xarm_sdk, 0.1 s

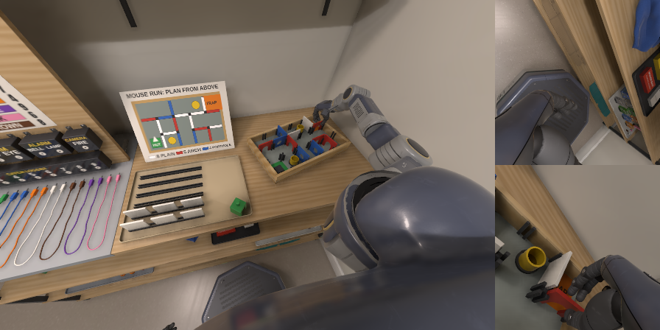R 565 -652 941, 3 -21 -98, 100 3 3, 16, tips 15 31 125, 24 62 126, 7 62 125, -10 40 66, -21 39 59. L 98 250 686, 6 -99 -14, -40 -15 90, 96, tips 15 12 123, 21 -106 124, 4 -106 125, -13 -107 122, -28 -104 102. Base. Head -25 52. Camera 100 -33 1466, 55 -26 -79, -42 -91 0
right.set_servo_cartesian([564.9, -651.7, 940.7, 178.4, 12.4, 91.5])
right.set_gripper_position(145)
right.move_thumb(14.8, 31.0, 125.0)
right.move_index(24.1, 62.5, 125.7)
right.move_middle(6.7, 62.2, 125.3)
right.move_ring(-9.8, 40.3, 65.7)
right.move_little(-20.9, 39.3, 59.2)
left.set_servo_cartesian([98.4, 250.1, 686.2, 98.8, -24.0, 0.2])
left.set_gripper_position(850)
left.move_thumb(15.0, 12.0, 123.1)
left.move_index(21.1, -105.7, 124.2)
left.move_middle(4.0, -106.2, 125.3)
left.move_ring(-12.6, -106.9, 121.5)
left.move_little(-28.2, -104.4, 102.2)
base.move(0.0, 0.0, 0.0)
head.move(-24.9, 52.3)

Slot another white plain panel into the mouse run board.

right.set_servo_cartesian([564.4, -646.5, 963.5, 178.4, 12.4, 91.5])
right.set_gripper_position(146)
right.move_thumb(14.9, 30.8, 125.0)
right.move_index(24.1, 62.4, 125.7)
right.move_middle(6.7, 61.8, 125.3)
right.move_little(-21.4, 39.4, 58.6)
left.set_servo_cartesian([98.5, 250.3, 686.1, 98.7, -24.0, 0.2])
base.move(-0.1, 0.1, 0.0)
